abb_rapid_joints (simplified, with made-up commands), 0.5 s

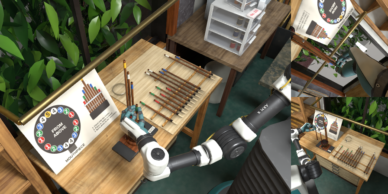R joints 45 -8 57 -95 -86 -10, 557 -337 338, -48 -88 0, 88 -47 0, 4, tips 15 36 124, 23 56 125, 7 55 125, -10 43 56, -22 42 51. Torso joints 360. Base. Camera 715 261 1136, -20 -62 -76, -95 31 0
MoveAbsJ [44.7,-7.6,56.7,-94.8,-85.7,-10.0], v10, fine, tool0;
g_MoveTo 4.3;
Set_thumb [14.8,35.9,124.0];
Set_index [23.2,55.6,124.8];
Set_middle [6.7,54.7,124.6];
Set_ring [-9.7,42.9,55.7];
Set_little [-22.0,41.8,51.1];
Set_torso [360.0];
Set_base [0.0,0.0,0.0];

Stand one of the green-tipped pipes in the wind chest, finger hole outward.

MoveAbsJ [42.7,-4.2,57.6,-92.3,-82.4,-12.0], v80, fine, tool0;
g_MoveTo 0.0;
Set_thumb [13.9,47.9,120.0];
Set_index [22.2,50.3,122.8];
Set_middle [5.6,47.7,121.1];
Set_ring [-9.8,43.0,55.3];
Set_little [-21.4,41.0,52.0];
Set_base [-0.2,0.0,0.0];
